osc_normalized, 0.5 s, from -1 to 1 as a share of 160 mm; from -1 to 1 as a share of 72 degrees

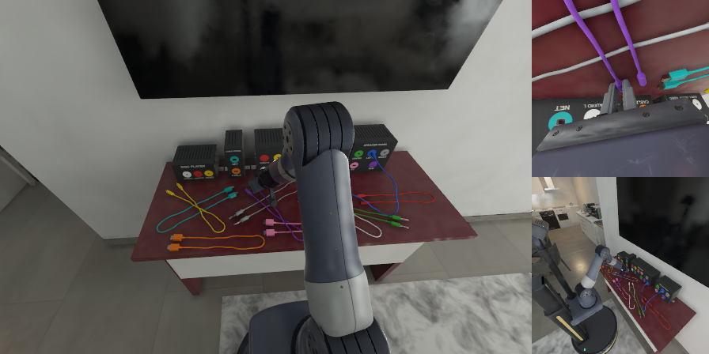R 611 127 16, 51 29 -81, -51 86 0, 11. Base. Head -6 46. Camera 21 146 676, 69 -7 -72, -10 -100 0

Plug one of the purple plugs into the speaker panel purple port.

[-0.145, -0.067, 0.266, -0.036, 0.066, -0.009, 1.00, 0.000, 0.000, 0.000, 0.000, 0.000]
